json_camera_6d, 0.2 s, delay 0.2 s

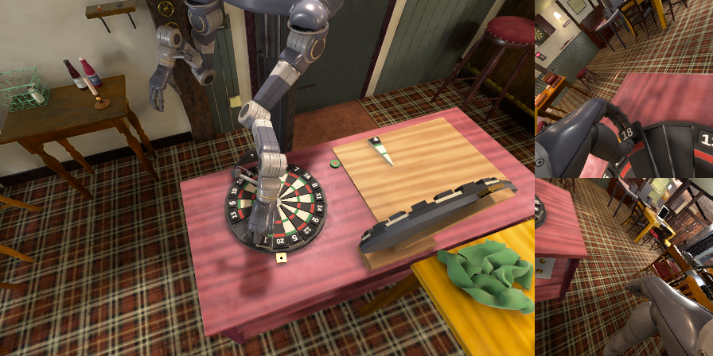R -403 -321 1101, 3 58 82, -50 72 -49, 96, tips 15 -12 123, 21 106 124, 4 106 125, -13 107 122, -28 104 102. L -28 169 842, 2 58 82, 28 -79 55, 21, tips 15 -29 124, 23 -64 126, 6 -64 125, -10 -43 56, -22 -42 51. Base. Camera 887, -3 -58 -82
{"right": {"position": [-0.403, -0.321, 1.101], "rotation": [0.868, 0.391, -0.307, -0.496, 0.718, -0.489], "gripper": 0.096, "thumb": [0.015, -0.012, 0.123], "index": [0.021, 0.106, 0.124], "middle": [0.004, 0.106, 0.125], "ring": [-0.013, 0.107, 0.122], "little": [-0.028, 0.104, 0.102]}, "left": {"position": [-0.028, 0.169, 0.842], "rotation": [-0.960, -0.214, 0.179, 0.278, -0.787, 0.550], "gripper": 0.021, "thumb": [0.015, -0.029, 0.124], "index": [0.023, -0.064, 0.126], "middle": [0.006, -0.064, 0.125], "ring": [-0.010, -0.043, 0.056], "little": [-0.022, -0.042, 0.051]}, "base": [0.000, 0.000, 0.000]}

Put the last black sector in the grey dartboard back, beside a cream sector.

{"right": {"position": [-0.403, -0.321, 1.101], "rotation": [0.867, 0.392, -0.306, -0.497, 0.718, -0.488], "gripper": 0.096, "thumb": [0.015, -0.012, 0.123], "index": [0.021, 0.106, 0.124], "middle": [0.004, 0.106, 0.125], "ring": [-0.013, 0.107, 0.122], "little": [-0.028, 0.104, 0.102]}, "left": {"position": [-0.073, 0.196, 0.845], "rotation": [-0.868, -0.392, 0.305, 0.497, -0.693, 0.523], "gripper": 0.006, "thumb": [0.017, -0.051, 0.117], "index": [0.022, -0.051, 0.122], "middle": [0.006, -0.055, 0.122], "ring": [-0.010, -0.043, 0.056], "little": [-0.021, -0.042, 0.051]}, "base": [0.000, 0.000, 0.000]}
